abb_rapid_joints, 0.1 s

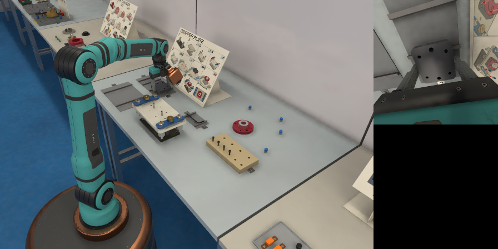R joints -41 2 107 0 72 118, 514 393 878, 0 0 -100, 97 22 0, 80. Base. Camera 110 -1021 1700, 29 75 -59, 93 -37 -1
MoveAbsJ [-41.0,1.6,106.7,-0.2,71.6,118.2], vmax, fine, tool0;
g_MoveTo 79.7;
Set_base [0.0,0.0,0.0];

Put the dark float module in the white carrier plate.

MoveAbsJ [-40.5,-0.1,104.4,-0.2,75.5,117.6], vmax, fine, tool0;
g_MoveTo 69.6;
Set_base [0.0,-0.2,0.0];
